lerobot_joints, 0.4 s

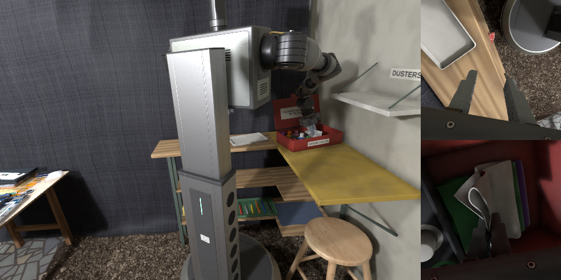R joints 79 15 -120 61 -58 -16 94, 649 -274 63, 27 -26 -93, 67 -64 37, 5. L joints 104 15 -112 138 -68 -4 117, 346 136 246, 0 0 -100, -100 3 0, 38. Torso joints 840. Base. Camera -736 -471 548, 76 54 -36, 55 -83 -8
{"right_j1.pos": 79.2, "right_j2.pos": 15.3, "right_j3.pos": -120.2, "right_j4.pos": 61.1, "right_j5.pos": -57.7, "right_j6.pos": -15.8, "right_j7.pos": 94.2, "right_grip.pos": 4, "left_j1.pos": 103.6, "left_j2.pos": 15.3, "left_j3.pos": -112.1, "left_j4.pos": 137.8, "left_j5.pos": -68.0, "left_j6.pos": -4.2, "left_j7.pos": 117.2, "left_grip.pos": 34, "t1.pos": 839.6, "forward.pos": 0.0, "left.pos": 0.0, "turn_left.pos": 0.0}

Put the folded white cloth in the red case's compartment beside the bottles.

{"right_j1.pos": 77.6, "right_j2.pos": 14.4, "right_j3.pos": -120.6, "right_j4.pos": 58.6, "right_j5.pos": -56.2, "right_j6.pos": -16.0, "right_j7.pos": 93.1, "right_grip.pos": 1, "left_j1.pos": 103.6, "left_j2.pos": 15.3, "left_j3.pos": -112.1, "left_j4.pos": 137.8, "left_j5.pos": -68.0, "left_j6.pos": -4.2, "left_j7.pos": 117.2, "left_grip.pos": 34, "t1.pos": 839.6, "forward.pos": -0.1, "left.pos": 0.0, "turn_left.pos": 0.0}
